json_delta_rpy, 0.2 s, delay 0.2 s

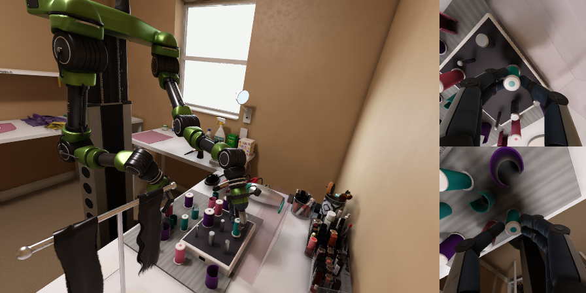R 375 -166 66, 0 0 -100, -58 -82 0, 25, tips 0 -22 145, 12 20 146, -12 20 146. L 690 -117 115, 9 13 -99, 64 -77 -4, 17, tips 0 18 145, 12 -16 146, -12 -16 146. Base. Camera 811 -703 593, -34 88 -32, 91 40 12

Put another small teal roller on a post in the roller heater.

{"right": {"position": {"x": -0.1, "y": 0.1, "z": 2.9}, "grip": 0.11, "thumb": {"thumb_x": 0.0, "thumb_y": -0.4, "thumb_z": 0.1}, "index": {"index_x": 0.0, "index_y": -2.7, "index_z": 0.0}, "middle": {"middle_x": 0.0, "middle_y": 0.6, "middle_z": 0.1}}, "left": {"position": {"x": -0.1, "y": 0.0, "z": -2.3}, "grip": 0.01, "thumb": {"thumb_x": 0.0, "thumb_y": 3.9, "thumb_z": 1.4}, "index": {"index_x": 0.0, "index_y": -2.3, "index_z": 0.6}, "middle": {"middle_x": 0.0, "middle_y": -4.4, "middle_z": 1.5}}}
